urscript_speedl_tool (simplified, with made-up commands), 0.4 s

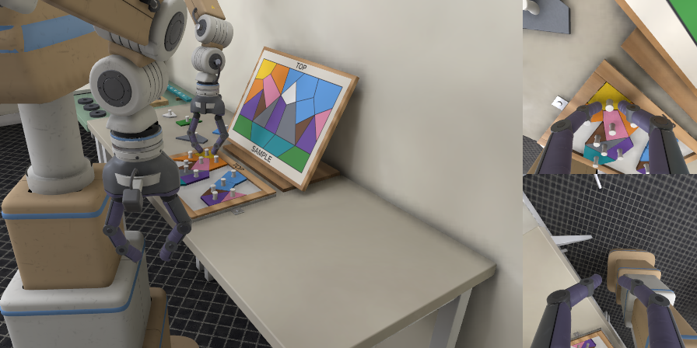R -143 372 497, 0 100 0, -100 0 -8, 23, tips 0 -20 146, 0 20 146. L -137 495 1122, -3 99 -12, 97 0 -23, 23, tips 0 20 146, 0 -19 147. Base. Camera 528, 1 45 89, 100 -2 0

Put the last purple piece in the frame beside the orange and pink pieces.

right: speedl(in_tool([0.000, 0.000, 0.000, 0.00, 0.00, 0.00]), a=5)
right: rq_move(208)
right: set_thumb([0.000, 0.000, 0.000])
right: set_index([0.000, 0.000, 0.000])
left: speedl(in_tool([-0.004, -0.037, -0.076, -0.01, 0.02, -0.01]), a=5)
left: rq_move(209)
left: set_thumb([0.000, 0.000, 0.000])
left: set_index([0.000, 0.000, 0.000])
set_base([0.000, 0.000, 0.000])
